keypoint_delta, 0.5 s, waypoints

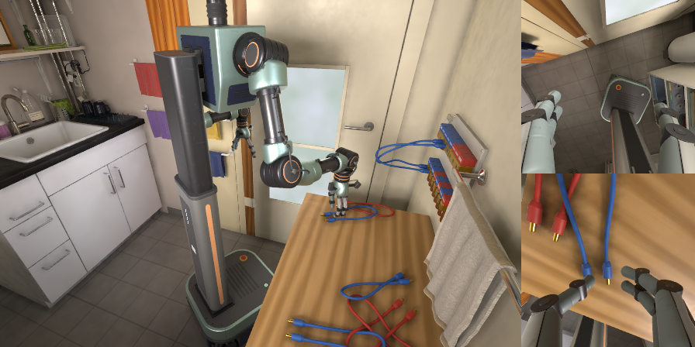R 294 678 850, -3 100 0, 19 0 -98, 36, tips 0 -27 145, 12 26 147, -12 26 147. L -104 630 1315, 0 100 0, 76 0 -65, 126, tips 0 75 145, 12 -74 147, -12 -74 147. Base. Camera 1523, -1 51 86, 100 2 0

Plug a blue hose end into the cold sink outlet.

R502515502495499491493499504t500503499i500498499m500497500 L500500500 B500500500
